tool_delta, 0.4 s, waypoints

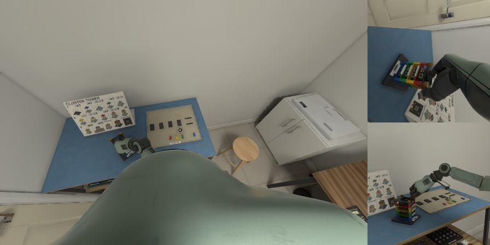R -394 786 330, -30 69 66, -91 0 -41, 14, tips 19 34 149, 20 82 150, 8 52 87, -13 48 79. Base. Camera 941, 0 85 53, 100 0 0

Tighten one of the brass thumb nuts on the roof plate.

R501500499492501493498t500500500i500496500m500500501r500500501
